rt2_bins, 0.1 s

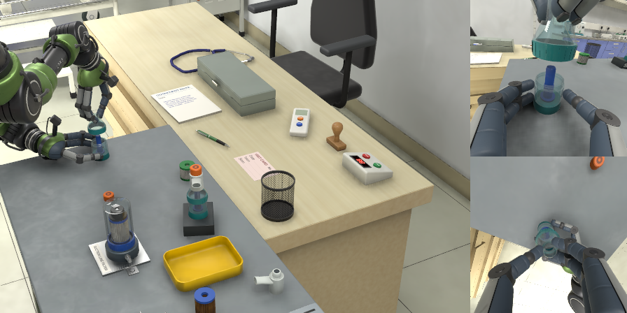R 476 147 127, -9 -2 -100, -94 -34 9, 11, tips 0 -15 144, 12 13 146, -12 13 146. L 468 149 23, 85 -49 -21, -50 -87 0, 44, tips 0 31 146, 12 -30 147, -12 -30 147. Camera -187 -1314 976, 51 67 -53, 79 -61 -1

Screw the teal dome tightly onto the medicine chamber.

0 128 128 128 128 128 128 255 128 128 128 128 128 128 128 128 128 128 128 128 128 128 128 205 128 126 128 128 129 128 128 129 128
